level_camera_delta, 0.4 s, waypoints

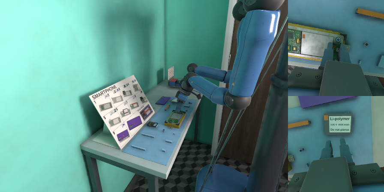R 262 463 1164, -29 95 14, 44 0 90, 21. L 199 477 963, -29 95 14, 44 0 90, 17. Base. Camera 1309, -2 36 93, 100 5 0

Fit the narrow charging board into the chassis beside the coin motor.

R500500499 L501505503501500500496 B500500500
